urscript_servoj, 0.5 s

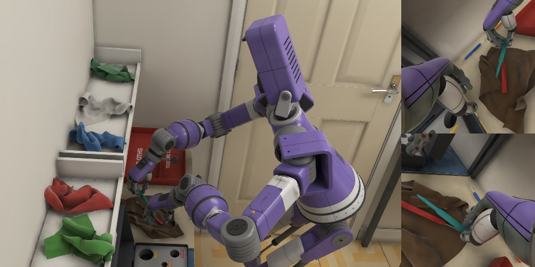R joints 69 24 -46 94 39 -66 8, 564 -38 54, 0 1 -100, 80 60 1, 8, tips 16 34 125, 22 57 126, 4 56 125, -13 52 122. L joints 104 56 -96 125 37 -61 68, 481 140 103, 0 0 -100, -97 25 0, 27, tips 15 -26 125, 21 -68 126, 4 -68 126, -12 -68 122. Torso joints 376. Base. Camera 472 1266 1305, -7 -80 -59, -100 1 9
servoj([1.1961, 0.4238, -0.8110, 1.6348, 0.6757, -1.1603, 0.1473]) # right
rq_move(235) # right
set_thumb([0.016, 0.034, 0.125]) # right
set_index([0.022, 0.057, 0.126]) # right
set_middle([0.004, 0.056, 0.125]) # right
set_ring([-0.013, 0.052, 0.122]) # right
servoj([1.8191, 0.9861, -1.6757, 2.1737, 0.6456, -1.0684, 1.1828]) # left
rq_move(182) # left
set_thumb([0.015, -0.026, 0.125]) # left
set_index([0.021, -0.068, 0.126]) # left
set_middle([0.004, -0.068, 0.126]) # left
set_ring([-0.012, -0.068, 0.122]) # left
set_torso([0.376])
set_base([0.000, 0.000, 0.0000])

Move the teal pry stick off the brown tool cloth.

servoj([1.2136, 0.3821, -0.7664, 1.5577, 0.5381, -1.1481, 0.2897]) # right
rq_move(255) # right
set_thumb([0.016, 0.048, 0.120]) # right
set_index([0.021, 0.048, 0.123]) # right
set_middle([0.005, 0.053, 0.124]) # right
set_ring([-0.012, 0.050, 0.121]) # right
set_middle([0.004, -0.068, 0.125]) # left
set_base([0.000, 0.000, 0.0001])
